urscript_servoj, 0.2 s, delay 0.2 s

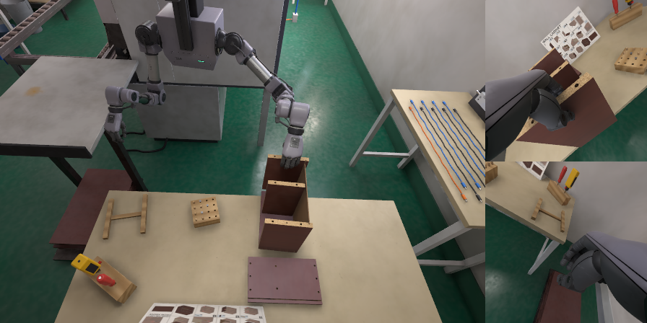R joints 7 3 126 2 -96 2, 463 -278 910, 0 1 -100, 100 -1 0, 17, tips 15 31 124, 22 63 125, 5 63 125, -11 40 66, -27 37 59. L joints 27 53 95 54 -81 3, 550 543 1029, 2 -2 -100, -100 3 -2, 11, tips 15 -33 124, 22 -59 126, 5 -58 125, -12 -56 121, -30 -56 109. Torso joints 431. Base. Camera 1210 454 1855, -60 -8 -79, -18 98 3
servoj([0.1205, 0.0450, 2.2000, 0.0432, -1.6785, 0.0402]) # right
rq_move(211) # right
set_thumb([0.015, 0.031, 0.124]) # right
set_index([0.022, 0.063, 0.125]) # right
set_middle([0.005, 0.063, 0.125]) # right
set_ring([-0.011, 0.040, 0.066]) # right
set_little([-0.027, 0.037, 0.059]) # right
servoj([0.4666, 0.9295, 1.6533, 0.9495, -1.4177, 0.0511]) # left
rq_move(226) # left
set_thumb([0.015, -0.033, 0.124]) # left
set_index([0.022, -0.059, 0.126]) # left
set_middle([0.005, -0.058, 0.125]) # left
set_ring([-0.012, -0.056, 0.121]) # left
set_little([-0.030, -0.056, 0.109]) # left
set_torso([0.431])
set_base([0.000, 0.000, 0.0000])

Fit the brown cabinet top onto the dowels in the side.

servoj([0.1220, 0.0438, 2.1983, 0.0424, -1.6777, 0.0396]) # right
rq_move(209) # right
set_ring([-0.012, 0.040, 0.065]) # right
servoj([0.4805, 0.9177, 1.6448, 0.9382, -1.4270, 0.0428]) # left
rq_move(255) # left
set_thumb([0.023, -0.085, 0.089]) # left
set_index([0.019, -0.023, 0.105]) # left
set_middle([0.005, -0.044, 0.117]) # left
set_ring([-0.011, -0.048, 0.118]) # left
set_little([-0.031, -0.054, 0.109]) # left
